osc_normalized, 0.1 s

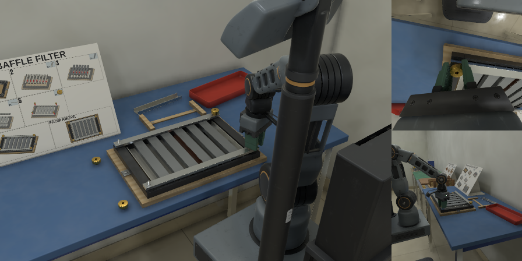R 278 -97 49, -1 0 -100, -27 96 1, 23. Base. Camera -434 637 766, 67 -49 -56, -58 -81 1

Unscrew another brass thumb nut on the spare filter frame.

[-0.003, 0.001, 0.000, 0.000, 0.000, 0.330, 1.00, 0.000, 0.000, 0.000]
